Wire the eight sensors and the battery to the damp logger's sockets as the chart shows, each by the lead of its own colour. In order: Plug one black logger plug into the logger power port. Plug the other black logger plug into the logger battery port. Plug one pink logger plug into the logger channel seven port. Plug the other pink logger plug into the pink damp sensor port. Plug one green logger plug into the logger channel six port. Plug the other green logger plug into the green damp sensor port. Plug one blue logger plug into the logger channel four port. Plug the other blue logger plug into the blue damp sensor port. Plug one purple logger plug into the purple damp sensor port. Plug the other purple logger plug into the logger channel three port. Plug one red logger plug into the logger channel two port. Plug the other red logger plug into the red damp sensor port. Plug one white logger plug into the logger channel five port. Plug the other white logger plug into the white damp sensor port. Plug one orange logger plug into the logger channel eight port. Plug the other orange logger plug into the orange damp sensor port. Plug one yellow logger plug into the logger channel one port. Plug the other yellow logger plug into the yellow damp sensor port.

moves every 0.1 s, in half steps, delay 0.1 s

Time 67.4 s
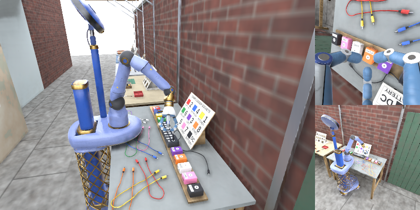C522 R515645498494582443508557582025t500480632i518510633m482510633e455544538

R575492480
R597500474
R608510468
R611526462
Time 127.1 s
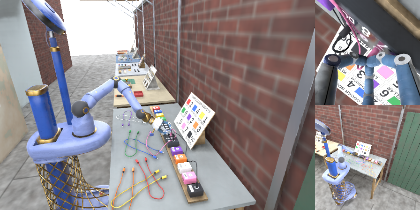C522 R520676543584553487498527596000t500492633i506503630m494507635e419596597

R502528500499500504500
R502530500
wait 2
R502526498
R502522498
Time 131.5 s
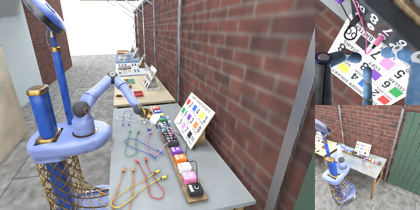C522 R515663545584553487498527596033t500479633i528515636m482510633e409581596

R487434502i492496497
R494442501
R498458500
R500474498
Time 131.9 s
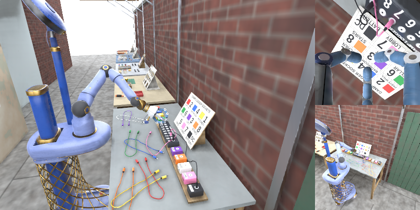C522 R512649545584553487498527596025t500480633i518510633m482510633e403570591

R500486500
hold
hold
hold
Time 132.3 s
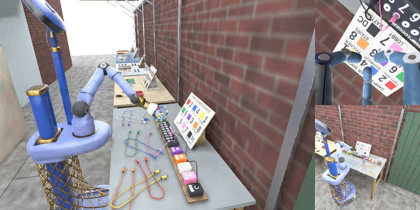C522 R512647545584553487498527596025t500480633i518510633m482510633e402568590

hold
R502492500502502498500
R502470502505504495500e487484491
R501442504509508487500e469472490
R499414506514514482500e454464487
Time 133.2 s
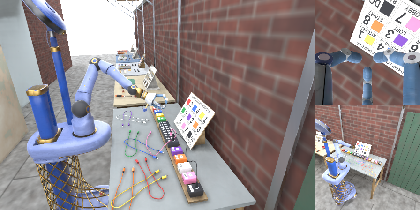C522 R510619546589541482518504598025t500480633i518510633m482510633e384553580

R459422482558530493500e431446424
R456454477567530503500
R452492483573526514500
R454528493576522527500
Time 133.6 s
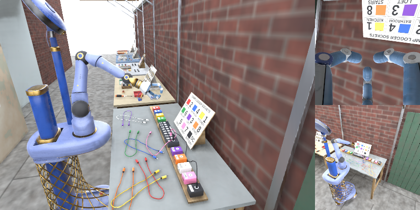C522 R501605542586548483538461584025t500480633i518510633m482510633e371542561

R453560509578518539500e506466383
R454582528576512547500e529478394
R450594549573508553500e548488399
R448594559567506556500
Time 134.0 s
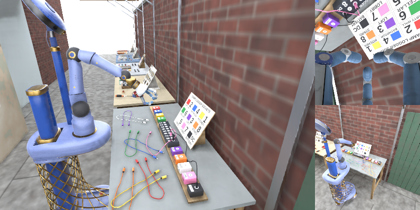C522 R490619547567574508563438547025t500480633i518510633m482510633e376537537

R446590567558502556500
R448578567551500553500e573512449
R451566562544500547500e569514469
R457554555533500541500e561516479
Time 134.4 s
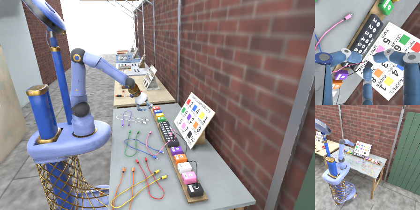C522 R477638562535584540586454521025t500480633i518510633m482510633e391539526

R466540540524500533500e549514487
R474526530518500524500e536510493
R484514517512500512500e523506496
R495506507505500505500
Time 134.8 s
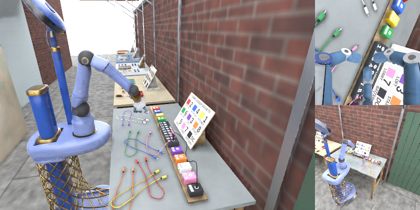C522 R470646570518582554594470514025t500480633i518510633m482510633e399541524

hold
hold
R504498491
R508498481
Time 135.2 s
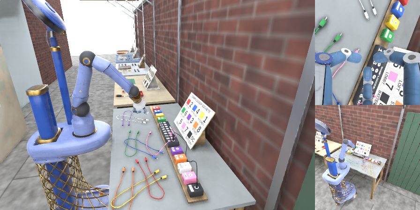C522 R470646571517582555595471514025t500480633i518510633m482510633e400541524

R514508472
R521524467
R525548466
R526570470
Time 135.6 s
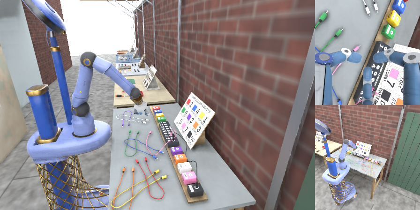C522 R473650565516582555595471514025t500480633i518510633m482510633e406544520

R524588482
R517596495
R511592504
R508582510
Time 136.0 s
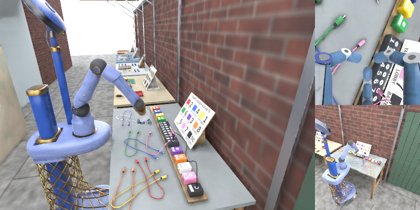C522 R478669562516582556595472515025t500480633i518510633m482510633e422555512

R508568510
R507550507498502500500
R501532504
R499518504
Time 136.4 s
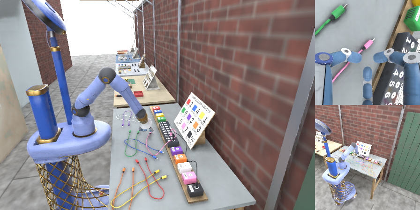C522 R479683564516582555595472514025t500480633i518510633m482510633e431564508

R500508502
hold
hold
hold
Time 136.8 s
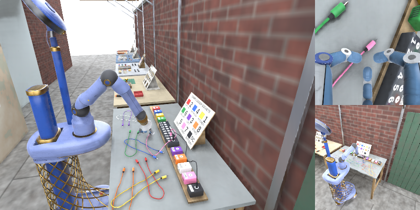C522 R479684564516582555595471514025t500480633i518510633m482510633e431565507

R504508509500498500500
R508520520500496500500
R511530529
R508536530500498500500
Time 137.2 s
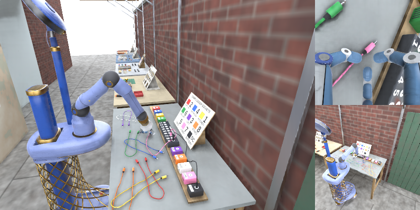C522 R481688568515582555595472516025t500480633i518510633m482510633e435568508

R506534523500498500500
R503528515
R501518506
R502512500500500498500t500501500i497499500m502499500
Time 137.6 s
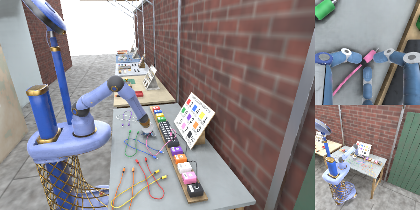C522 R481693571514582555594472517024t500481632i518510633m483511632e439574509

R502514500t500503501i496498500m504497500
R504514501i496497500
R504514501t500503501i496497500m503496500
R506514501t500504501i496497500m503496500
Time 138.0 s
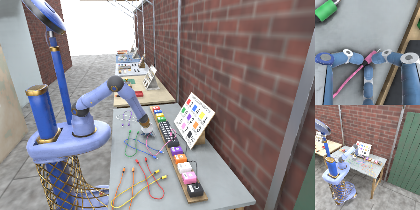C522 R481694571514582555595473517016t500483632i514508633m487510632e439574509

Ri495498500m503496500
Rt500504501i499500500m503496501
Rt500504501m503497501
R504512501t500504500m499500500
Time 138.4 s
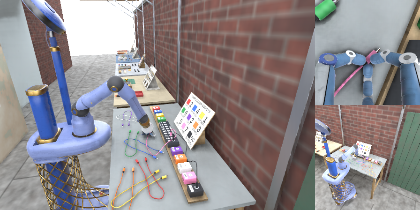C522 R481694571515582555594472517010t500488632i514507632m491507633e440574508

R504508503t500501499i496499498m502497498
R504502503t500502498i495497497m504496496
R504492503
R502478502
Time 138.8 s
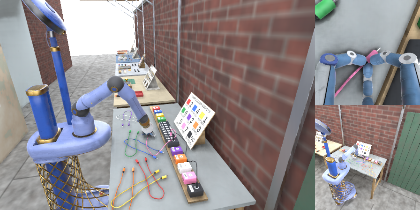C522 R482694571515582555594471517006t500489632i510506630m491506632e439574508

R500460500t500503498i497498499m504497497
R500450500i497498499m505496497
R500456500t500504498i496498499m506496496
R500468500t500505497i496498498m507495495
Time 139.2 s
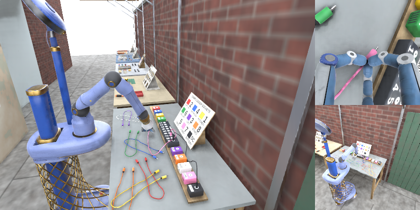C522 R482684571515582555594471517004t500489632i509505630m492506632e434566512

R500482500t500506496i495498497m508495494
Rt500506496i496498497m508494493
Rt500507496i496498497m509493493
Ri495497497m510493492
